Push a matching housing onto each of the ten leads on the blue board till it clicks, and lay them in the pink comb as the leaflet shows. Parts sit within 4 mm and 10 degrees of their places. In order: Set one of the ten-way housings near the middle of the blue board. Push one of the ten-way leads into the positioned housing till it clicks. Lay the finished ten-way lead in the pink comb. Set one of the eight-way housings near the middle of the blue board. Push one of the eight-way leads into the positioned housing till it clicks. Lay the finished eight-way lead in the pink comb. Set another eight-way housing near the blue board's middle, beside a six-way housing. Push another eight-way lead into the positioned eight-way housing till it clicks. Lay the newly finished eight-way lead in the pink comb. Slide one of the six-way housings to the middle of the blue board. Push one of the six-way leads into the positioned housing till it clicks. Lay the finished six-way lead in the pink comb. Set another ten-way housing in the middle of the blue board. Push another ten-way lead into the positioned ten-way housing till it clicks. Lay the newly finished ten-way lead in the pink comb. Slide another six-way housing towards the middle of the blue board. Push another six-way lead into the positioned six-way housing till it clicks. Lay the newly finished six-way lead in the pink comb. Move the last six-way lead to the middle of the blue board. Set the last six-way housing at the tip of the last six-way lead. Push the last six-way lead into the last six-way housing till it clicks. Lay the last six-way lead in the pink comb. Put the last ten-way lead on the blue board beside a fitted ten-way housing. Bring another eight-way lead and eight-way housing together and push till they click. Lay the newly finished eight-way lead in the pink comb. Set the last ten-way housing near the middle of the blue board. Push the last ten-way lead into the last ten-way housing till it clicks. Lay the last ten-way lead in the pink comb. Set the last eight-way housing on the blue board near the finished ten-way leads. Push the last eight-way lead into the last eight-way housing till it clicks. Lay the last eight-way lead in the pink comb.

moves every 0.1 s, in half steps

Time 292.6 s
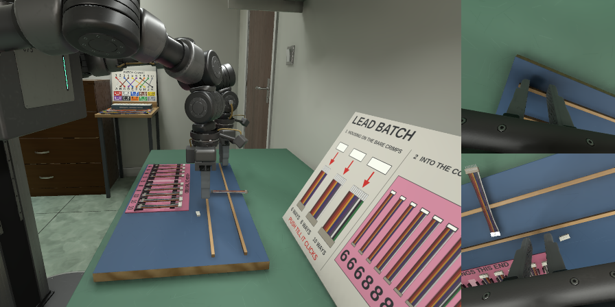C516 R485573405500600500500500400020e452481358 L494577479500600500530500405028e454483519

R509498523500614500500e504498527
R509500523500614500500e504500527
R509500520500612500500e505510522
R507498522500612500500e504502524
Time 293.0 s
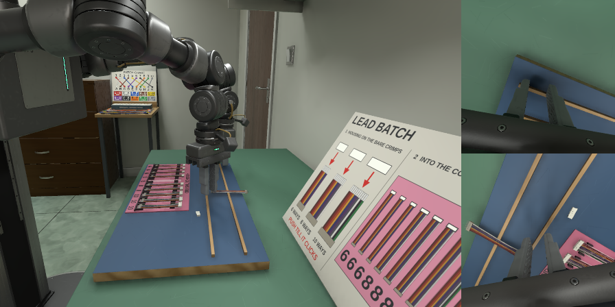C516 R487573410500600500430500429020e453481363 L494577479500600500530500405028e454483519

R507500522500612500500e504504524
R509500523500612500500e502500525
R508500524500612500500e504508524
R507500522500614500500e502502525
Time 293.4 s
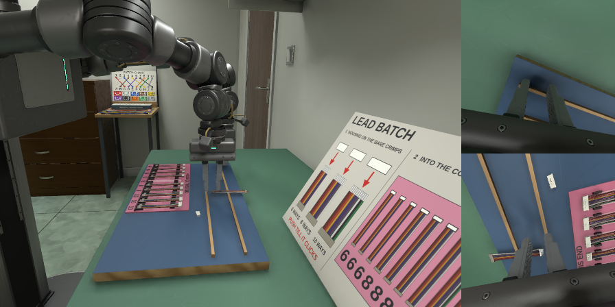C516 R488573414500600500400500498020e454482368 L494577479500600500530500405028e454483519

R507500522500612500500e502504523
R509498520500612500500e501498524
R509500523500612500500e501500524
R509500523500612500500e501502524
